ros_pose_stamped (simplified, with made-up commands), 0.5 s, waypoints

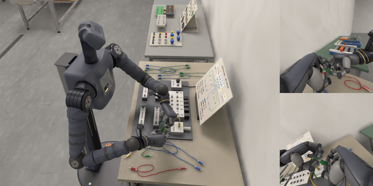R 482 -107 198, 8 93 -36, 100 -9 -1, 2, tips 18 34 106, 19 57 108, 7 45 62, -10 43 55, -22 42 51. L 485 -100 217, -13 -60 -79, -82 51 -25, 2, tips 18 -35 106, 18 -59 107, 7 -44 74, -10 -40 66, -21 -39 60. Base. Camera 649 -961 1250, -24 71 -66, 96 29 -4
right_pose: {position: {x: 0.4821, y: -0.1071, z: 0.1981}, orientation: {x: -0.611, y: -0.554, z: -0.416, w: 0.383}}
right_gripper: {position: 0.0019}
right_thumb: {thumb_x: 0.0183, thumb_y: 0.0340, thumb_z: 0.1061}
right_index: {index_x: 0.0191, index_y: 0.0569, index_z: 0.1079}
right_middle: {middle_x: 0.0067, middle_y: 0.0447, middle_z: 0.0625}
right_ring: {ring_x: -0.0101, ring_y: 0.0427, ring_z: 0.0554}
right_little: {little_x: -0.0220, little_y: 0.0422, little_z: 0.0506}
left_pose: {position: {x: 0.4849, y: -0.1003, z: 0.2174}, orientation: {x: 0.426, y: -0.844, z: 0.252, w: 0.206}}
left_gripper: {position: 0.0017}
left_thumb: {thumb_x: 0.0176, thumb_y: -0.0347, thumb_z: 0.1061}
left_index: {index_x: 0.0183, index_y: -0.0589, index_z: 0.1072}
left_middle: {middle_x: 0.0065, middle_y: -0.0439, middle_z: 0.0738}
left_ring: {ring_x: -0.0095, ring_y: -0.0401, ring_z: 0.0658}
left_little: {little_x: -0.0211, little_y: -0.0386, little_z: 0.0597}
base: {forward: 0.0000, left: 0.0000, turn_left: 0.000}

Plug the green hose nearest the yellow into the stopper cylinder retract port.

right_pose: {position: {x: 0.4821, y: -0.1070, z: 0.1982}, orientation: {x: -0.611, y: -0.554, z: -0.416, w: 0.383}}
right_gripper: {position: 0.0000}
right_thumb: {thumb_x: 0.0181, thumb_y: 0.0405, thumb_z: 0.1021}
right_index: {index_x: 0.0204, index_y: 0.0483, index_z: 0.1029}
right_middle: {middle_x: 0.0067, middle_y: 0.0448, middle_z: 0.0624}
right_ring: {ring_x: -0.0104, ring_y: 0.0421, ring_z: 0.0561}
right_little: {little_x: -0.0216, little_y: 0.0422, little_z: 0.0504}
left_pose: {position: {x: 0.4838, y: -0.1033, z: 0.2142}, orientation: {x: 0.426, y: -0.844, z: 0.252, w: 0.205}}
left_gripper: {position: 0.0005}
left_thumb: {thumb_x: 0.0176, thumb_y: -0.0388, thumb_z: 0.1066}
left_index: {index_x: 0.0189, index_y: -0.0548, index_z: 0.1078}
left_middle: {middle_x: 0.0065, middle_y: -0.0440, middle_z: 0.0738}
left_ring: {ring_x: -0.0096, ring_y: -0.0404, ring_z: 0.0650}
left_little: {little_x: -0.0211, little_y: -0.0395, little_z: 0.0592}
